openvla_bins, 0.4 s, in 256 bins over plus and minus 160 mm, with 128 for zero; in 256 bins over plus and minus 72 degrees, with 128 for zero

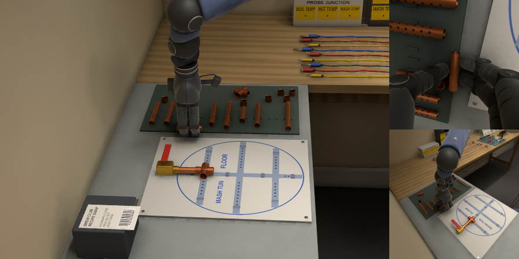R -11 -13 1735, 6 75 66, -5 66 -75, 15, tips 0 -19 177, 15 18 178, -15 19 178. Base. Camera 913, -5 -85 -52

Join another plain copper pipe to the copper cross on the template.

129 130 129 129 128 128 29 128 127 128 128 128 128 128 128 128 128 128 128
